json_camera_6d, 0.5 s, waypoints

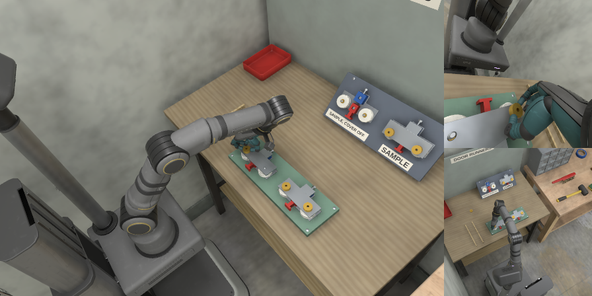R 79 7 1078, 17 61 77, -93 -15 33, 12, tips 14 22 91, 14 56 92, 5 37 62. Base. Camera 891, -17 -61 -77
{"arm": {"position": [0.079, 0.007, 1.078], "rotation": [-0.320, 0.777, -0.542, -0.932, -0.154, 0.329], "gripper": 0.012, "thumb": [0.014, 0.022, 0.091], "index": [0.014, 0.056, 0.092], "middle": [0.005, 0.037, 0.062]}, "base": [0.000, 0.000, 0.000]}

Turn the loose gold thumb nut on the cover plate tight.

{"arm": {"position": [0.078, 0.009, 1.079], "rotation": [-0.828, 0.515, -0.221, -0.532, -0.600, 0.598], "gripper": 0.000, "thumb": [0.017, 0.046, 0.078], "index": [0.019, 0.034, 0.078], "middle": [0.005, 0.037, 0.059]}, "base": [0.000, 0.000, 0.000]}
